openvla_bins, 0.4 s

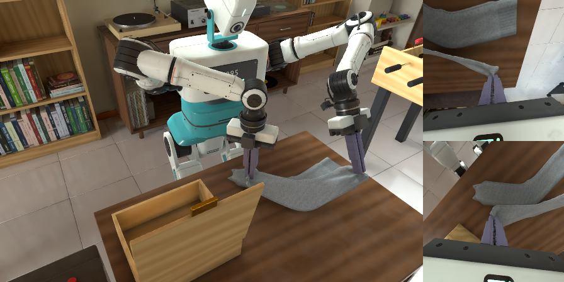R 113 94 889, 4 80 60, 92 21 -33, 4. L 432 81 889, 25 96 15, 84 -29 45, 4. Base. Camera 718, 0 -79 -62

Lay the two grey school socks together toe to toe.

121 128 167 128 119 120 5 115 116 177 128 119 120 6 128 128 128
